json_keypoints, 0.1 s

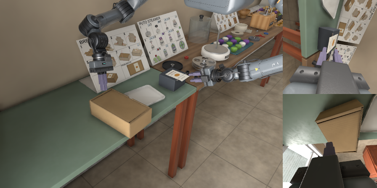R 618 -136 958, 21 36 -91, -98 9 -19, 0. L 155 32 900, 6 -91 -41, 2 -41 91, 24. Camera 1133 603 1520, -59 -58 -56, -70 71 1
{"right": {"points": [592.4, -179.1, 1067.0, 627.9, -137.2, 959.8, 608.3, -135.4, 955.9]}, "left": {"points": [147.1, 141.4, 949.3, 155.2, 23.2, 920.4, 154.1, 41.1, 880.2]}}

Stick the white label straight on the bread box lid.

{"right": {"points": [592.6, -180.9, 1067.3, 628.2, -139.2, 960.1, 608.4, -137.4, 956.1]}, "left": {"points": [149.3, 104.6, 930.2, 157.4, -14.4, 904.3, 156.2, 2.5, 863.7]}}
